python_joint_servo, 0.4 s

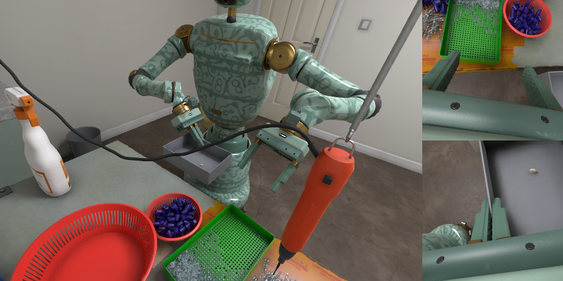R joints 70 15 -75 103 -132 66 -30, 449 127 782, 1 71 -70, 100 0 0, 3. L joints 30 74 -14 118 79 -62 -143, 573 383 866, 69 -18 -70, -25 -97 0, 88. Torso joints 187. Camera 953 473 1177, -72 -44 -53, -57 81 10
right.servo_j([1.224, 0.270, -1.305, 1.799, -2.311, 1.150, -0.523])
right.gripper.move(0.003)
left.servo_j([0.515, 1.299, -0.244, 2.052, 1.381, -1.089, -2.493])
left.gripper.move(0.088)
torso.move(0.187)

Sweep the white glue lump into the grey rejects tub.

right.servo_j([1.318, 0.389, -1.205, 1.815, -2.171, 1.212, -0.585])
right.gripper.move(0.000)
left.servo_j([0.517, 1.299, -0.244, 2.050, 1.382, -1.090, -2.494])
